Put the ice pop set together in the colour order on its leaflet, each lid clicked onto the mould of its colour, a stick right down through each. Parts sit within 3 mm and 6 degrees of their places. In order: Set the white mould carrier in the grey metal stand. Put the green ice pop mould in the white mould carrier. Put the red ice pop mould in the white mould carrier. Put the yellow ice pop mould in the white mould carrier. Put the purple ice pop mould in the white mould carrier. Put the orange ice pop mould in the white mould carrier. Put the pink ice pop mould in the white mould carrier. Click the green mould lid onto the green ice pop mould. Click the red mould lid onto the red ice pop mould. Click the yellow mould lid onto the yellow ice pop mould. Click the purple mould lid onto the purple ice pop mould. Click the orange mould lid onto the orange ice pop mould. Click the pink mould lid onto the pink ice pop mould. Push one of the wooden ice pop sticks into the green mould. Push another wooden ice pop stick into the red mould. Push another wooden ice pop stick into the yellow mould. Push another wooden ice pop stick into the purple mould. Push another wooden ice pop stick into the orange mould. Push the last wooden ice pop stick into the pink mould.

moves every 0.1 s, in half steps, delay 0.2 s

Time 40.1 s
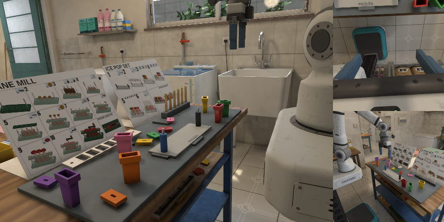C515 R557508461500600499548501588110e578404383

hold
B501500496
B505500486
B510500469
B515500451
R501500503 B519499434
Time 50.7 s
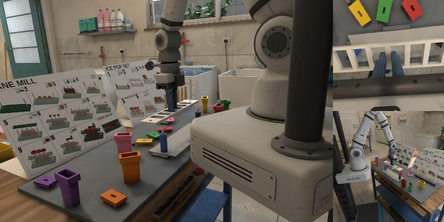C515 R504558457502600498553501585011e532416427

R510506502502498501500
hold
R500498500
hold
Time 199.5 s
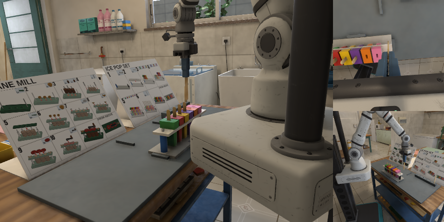C515 R517534492499600501552500585002e547414432

R500498425
R501504451
R501506472498500499500
R500504489
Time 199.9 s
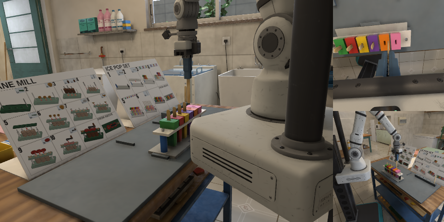C515 R517533474499600501552500585002e550408418

hold
hold
hold
R500512500
R498526499500498500500
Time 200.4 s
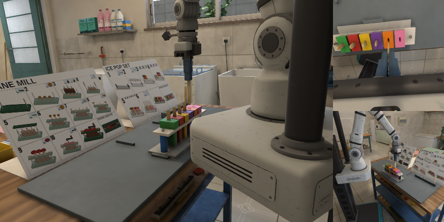C515 R517534471500600500552500585002e550408417

R498540499
R500550500
R500554500
R500554500
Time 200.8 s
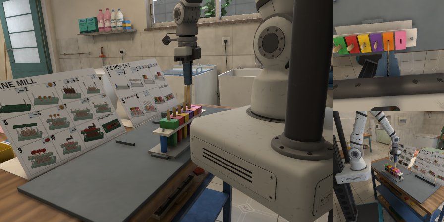C515 R517539471500600500551500586002e548409420

R500552500
R500546500
R500536500
R501526498
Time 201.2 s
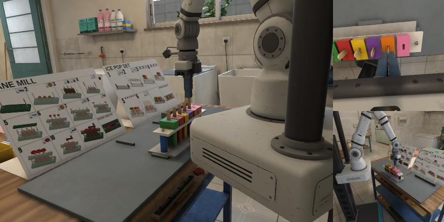C515 R517551471500600500551500586002e543413429

R501518498
R500512500
hold
hold
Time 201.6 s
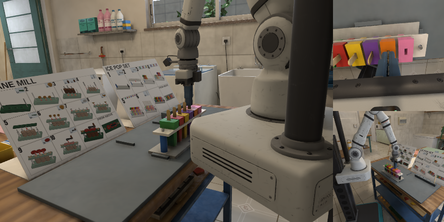C515 R517557471500600500551500586002e540416434

R500504500
R500502500502500501515
hold
hold
hold
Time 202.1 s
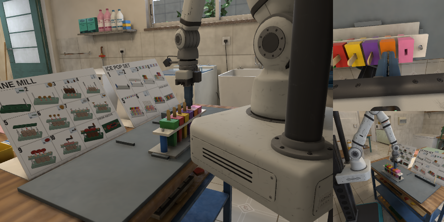C515 R517557471500600500551500586002e540416434

hold
hold
hold
hold
R500484500
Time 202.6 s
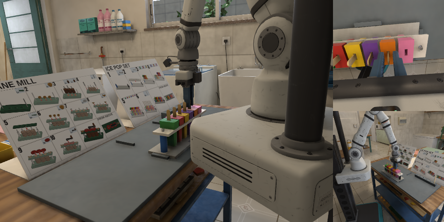C515 R517558471500600501551500586017e540416434

R500464504
R502444522
R503434546
R503444577
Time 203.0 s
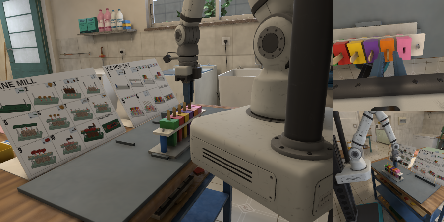C515 R517552472500600501551500586017e542415432

R503462598498500499500
R505480610
R504490612
R504496612
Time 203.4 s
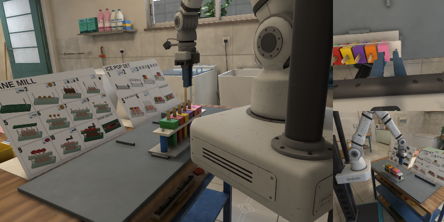C515 R518542490499600500551500586017e546414432

R504500614
R505506614
R504510612
R504512612
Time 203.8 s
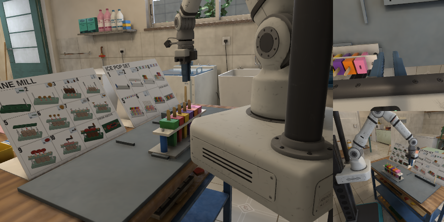C515 R518541514499600499551501586017e545422446

R504514612
R504516612
R504518612
R504522612
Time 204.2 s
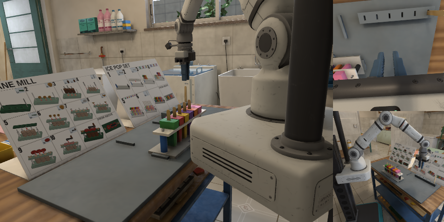C515 R519544539499600499551501586017e544435461

R504524607501502498500
R503524594
R501524576
R501520550
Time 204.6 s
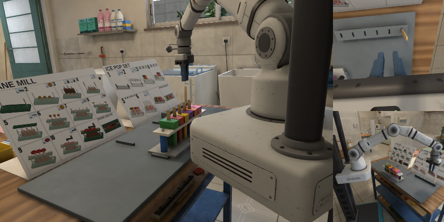C515 R520549562500600499552501586017e543456477

R501516529
R499508513
hold
R500498500
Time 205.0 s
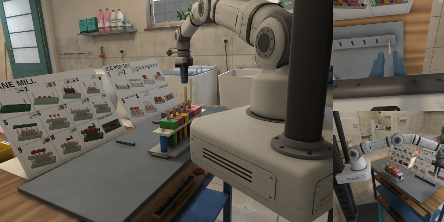C515 R520553572500600499552501586017e543474484

hold
hold
R500500500
R503506499501500503500
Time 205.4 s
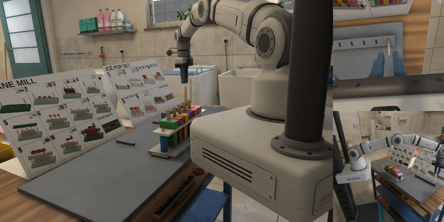C515 R520553572500600499552500586017e543475484

R503518497502500505500
R505530498502500505500
R503540499
R500538500502500501500
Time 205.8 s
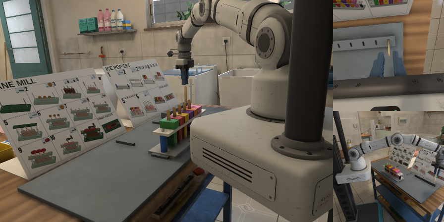C515 R520555572498600500552501585017e544474484

R500526500
R500512500
R500504500
hold
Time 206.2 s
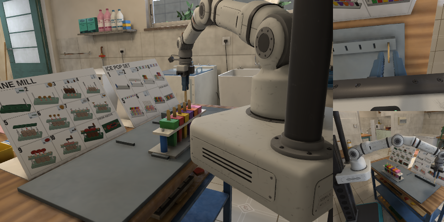C515 R521562572497600501552500585017e544476485

hold
R501498498500500500483
hold
R500500500
hold
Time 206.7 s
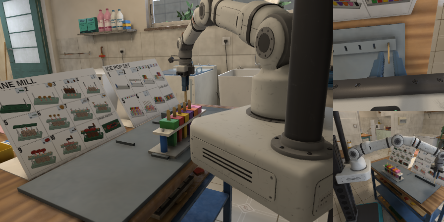C515 R520562572497600501552500585015e544476485

hold
hold
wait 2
R500486500
R501468498
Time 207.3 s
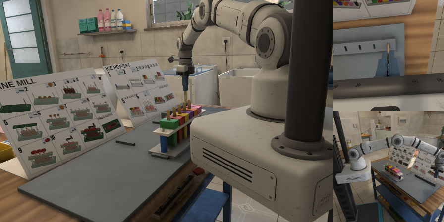C515 R520562572497600501552500585002e544476485

R501444492
R500432478
R500434448
R501444418498500499500
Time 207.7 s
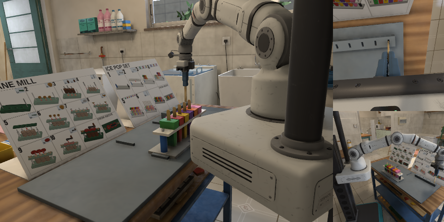C515 R521554571497600502552500585002e544471484

R502454399
R502464395
R500472394
R501474392496500498500
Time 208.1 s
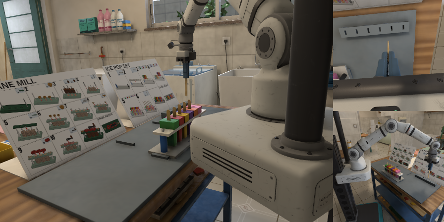C515 R521543553497600502552500585002e545449472

R501476390
R501480392
R499484392
R501484392
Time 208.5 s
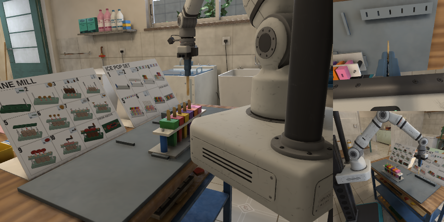C515 R521538530498600501552500585002e546430457

R501484390
R501486390499500497500
R499490392
R499492396
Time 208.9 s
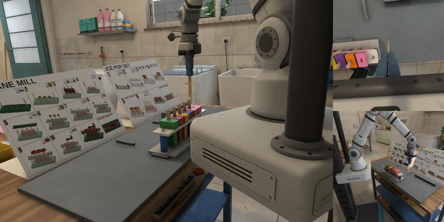C515 R522534506498600501552500585002e548418441

R501494408
R500498425
R499504450496500498500
R499506470
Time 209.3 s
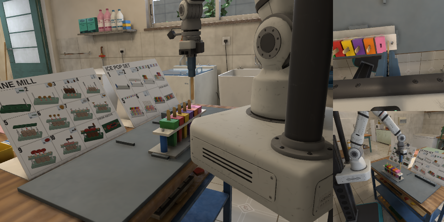C515 R522533485499600501552499585002e550410425

R501504487
hold
hold
hold
